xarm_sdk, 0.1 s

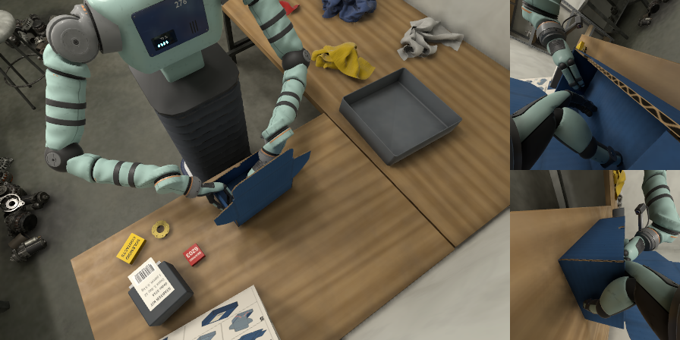R 456 -120 867, 61 3 -79, 3 100 7, 6, tips 10 29 104, 17 47 103, 4 47 106. L 456 8 855, 26 0 -97, -10 99 -3, 71, tips 14 5 104, 18 -78 106, 3 -79 105. Base. Camera 791 -159 1710, -41 19 -89, 53 84 -6
right.set_servo_cartesian([456.1, -119.9, 866.8, 175.2, 37.5, 175.2])
right.set_gripper_position(63)
right.move_thumb(10.5, 28.8, 104.1)
right.move_index(17.2, 47.4, 102.9)
right.move_middle(3.8, 47.4, 106.1)
left.set_servo_cartesian([456.1, 7.6, 854.9, -178.3, 15.0, -173.8])
left.set_gripper_position(751)
left.move_thumb(14.2, 5.3, 103.8)
left.move_index(17.5, -78.3, 105.6)
left.move_middle(3.3, -78.8, 105.2)
base.move(0.0, 0.0, 0.0)

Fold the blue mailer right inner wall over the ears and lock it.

right.set_servo_cartesian([468.2, -121.7, 866.2, 175.2, 37.5, 174.5])
right.set_gripper_position(0)
right.move_thumb(12.4, 38.9, 101.0)
right.move_index(17.2, 47.1, 102.9)
right.move_middle(3.9, 40.1, 102.8)
left.set_servo_cartesian([469.6, 5.4, 848.3, -177.8, 15.2, -174.5])
left.set_gripper_position(589)
left.move_thumb(12.5, -0.5, 104.5)
left.move_index(17.3, -78.4, 105.3)
left.move_middle(3.3, -78.3, 105.2)
base.move(0.1, -0.1, 0.0)
